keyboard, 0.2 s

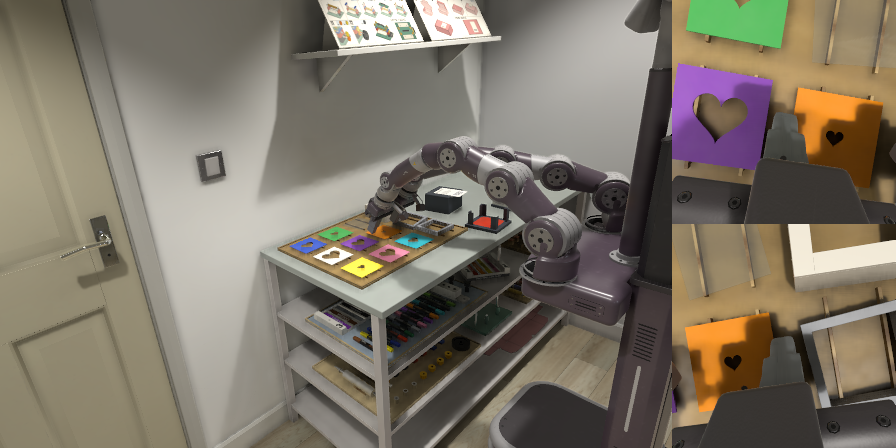R 170 596 1516, -32 88 34, 74 1 67, 0. L 81 598 1436, -31 88 35, 75 0 66, 0. Base. Camera 1445, -3 37 93, 100 8 0

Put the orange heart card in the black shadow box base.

R> a1 f12 w1 L> a1 f11
